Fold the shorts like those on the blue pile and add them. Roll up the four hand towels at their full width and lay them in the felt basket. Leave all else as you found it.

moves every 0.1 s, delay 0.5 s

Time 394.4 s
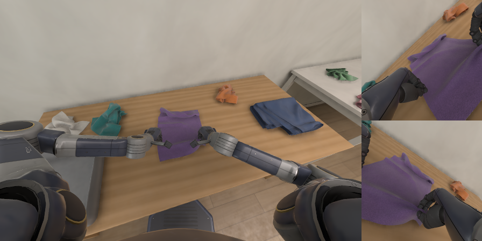C551 R527643331492599507488492599001t517544621i522560625m504561624r487556622l472558609e607602270 L471643330507599507492508401000t514448622i522450626m503451626r488454622l473451609e389572292 E500552

Rt502528484 Lt501501500i500504499m499499500
Lt500503500i500503499
Lt500504500i500502500m499499501
Lt500505500i500501500m499498501
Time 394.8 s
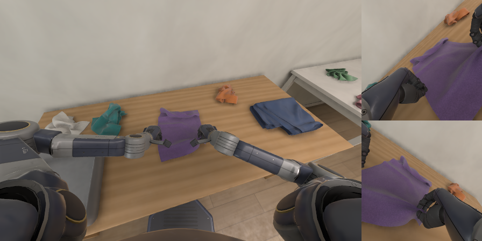C551 R527640332492599509488490599001t518544622i523560625m504561625r487556622l472558609e607601270 L471640331508599510493510401000t514452623i522448626m504451626r488450622l473447609e389571291 E500552

Lt500504500
hold
Lt500502500
L501500498500499500500t500503500i501499500m499497501
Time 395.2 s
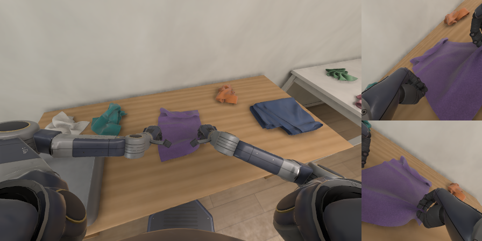C551 R527640332492599509488490599001t518544622i523560625m504560625r487555622l472557609e607601270 L471640331508599510493510401000t514451622i523448626m503451625r488449622l473447609e389571291 E500552

L502501497500497500500t499507501i501496501m499494501r500497500l500497501
L502502496500496500500t499514502i501490502m499490502r500492500l499493500
L503503495499495500500t500515502i500490501m500489502r499491500l500494500
L503503495499495500500t500511501i500490500m501490501r500493500l500494500
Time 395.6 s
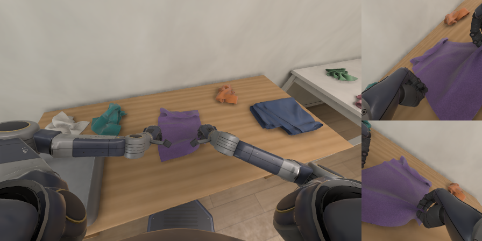C551 R527640332492599509488490599001t518544622i523560625m504560625r487555622l472557609e607601270 L471640331508599510493510401000t513453621i523449626m503451625r488449622l473447609e389571291 E500552

L503503496500495500500t501507501i500491500m501493499r500493500l500492500
L502503496500495500500t501505501i499494500m501495499r500494500l500492500
L503503495499495500500t501505501i498496499m501496499r500494500l500493500
L503503495499496500500t501506501i498496499m501494500r500493500l500493500
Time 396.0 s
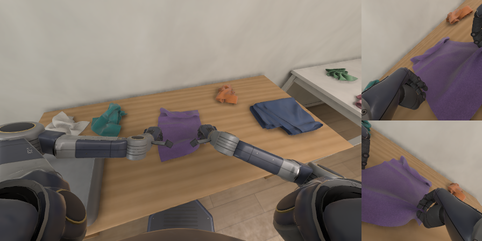C551 R527640332492599509488490599001t518544622i523560625m504560625r487555622l472557609e607601271 L471641330508599510497510401004t512462622i524443627m502444627r488444622l472443609e390573292 E500552

L503503495499496500500m500496499
L502503495499495500500t501505500i500495499m500495499r500494500l500494500
L502503495500495500500t501504500i500496500m500496500r500496500
L503503495500495501500t501505500i499495499m501494500r500494500l500494500
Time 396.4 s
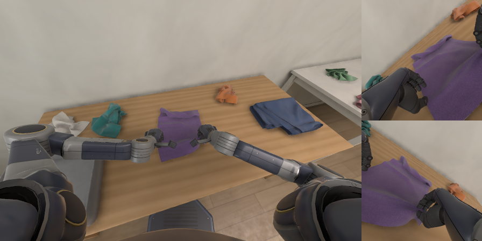C551 R527640332492599509488490599001t518544622i523560625m504560625r487555622l472557609e607601271 L473643328508599509505509401023t513472623i523434627m503435626r487436622l473434609e393578293 E500552

L503503495499495501500i499496500e509506506
L503503495499495500500t500506501i499494500m500494500r500494500l500494500e508505505
L503503495500496500500t500504500m500496500
L503503496500496500500t500506500i500494500m500494500r500494500l500494500
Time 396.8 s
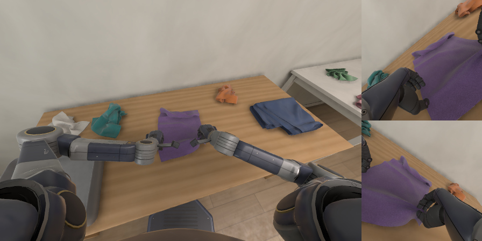C551 R527640332492599509488490599001t518544622i523560625m504560625r487555622l472557609e607601271 L474644326507599508512507401034t514478624i522429626m503429625r487429622l473427609e395582294 E500552

L502503496499495500500
L502505496499496500500
L501509497
L500511499
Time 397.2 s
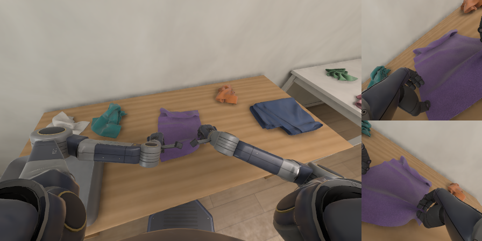C551 R527640332492599509488490599001t518544622i523560625m504560625r487555622l472557609e607601270 L475646324506600508518507402043t515482624i521424625m504424625r487423622l472422609e399585296 E500552

L500510499
L500507499
hold
Lt501501500
